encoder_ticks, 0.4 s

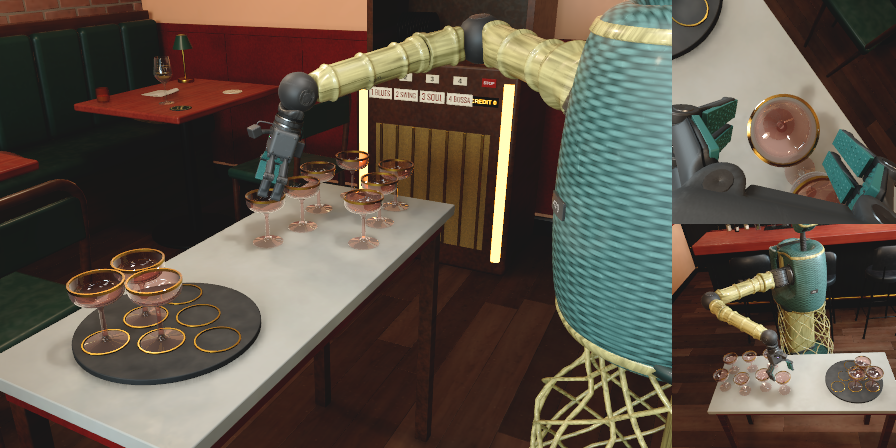R joints 111 76 61 110 84 61 23, 719 -475 133, 34 8 -94, 22 -98 0, 112. Torso joints 603. Base. Camera 464 916 621, 7 -92 -38, -100 -6 -2
3315,2912,2737,3304,2999,2741,2311,112,603,0,0,2048

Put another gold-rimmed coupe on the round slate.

3304,2909,2737,3299,2996,2733,2312,107,602,0,0,2048
